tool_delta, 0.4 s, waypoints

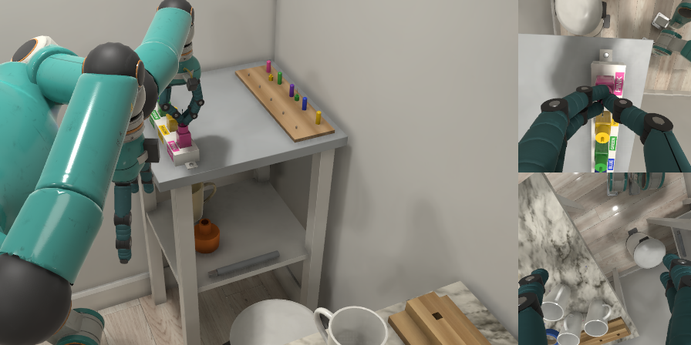R -171 606 691, 0 100 0, 0 0 100, 126, tips 0 -75 146, 12 74 147, -12 74 147. L -152 738 1174, 1 100 0, -92 1 -40, 0, tips 0 6 145, 12 -3 146, -12 -8 146. Base. Camera 847, 1 60 80, 100 -2 0

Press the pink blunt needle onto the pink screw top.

R499501500500500500500 L501502517498501500501t500495499i500501499m500507498 B500500500
